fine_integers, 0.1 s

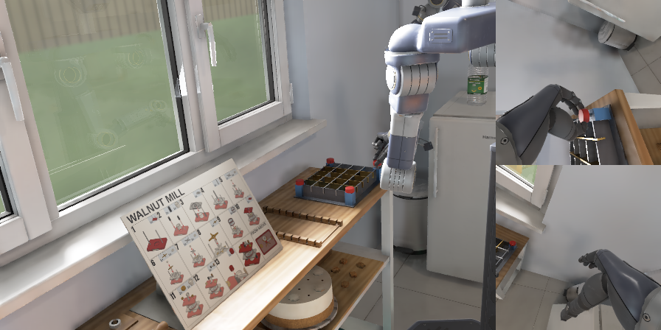R 459 -374 422, 0 0 -100, 100 0 0, 96, tips 15 -12 123, 21 106 124, 4 106 125, -13 107 122, -28 104 102. L 431 -133 81, 52 27 -81, -56 83 -8, 22, tips 15 -28 124, 23 -67 126, 7 -63 125, -10 -43 56, -22 -42 51. Base. Camera -590 1290 706, 74 -59 -33, -65 -75 -10
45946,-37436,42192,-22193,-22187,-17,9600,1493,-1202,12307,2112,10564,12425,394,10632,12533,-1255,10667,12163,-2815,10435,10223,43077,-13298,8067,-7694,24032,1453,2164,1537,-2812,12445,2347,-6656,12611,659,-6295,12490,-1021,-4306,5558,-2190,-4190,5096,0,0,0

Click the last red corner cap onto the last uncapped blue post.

45951,-37435,42184,-22187,-22180,-10,9600,1492,-1200,12307,2112,10562,12425,393,10631,12533,-1256,10666,12164,-2815,10434,10224,43102,-13354,7322,-7511,23846,1445,648,1767,-3814,12142,2195,-5701,12374,613,-6183,12473,-1053,-4258,5593,-2149,-4189,5108,-5,8,0
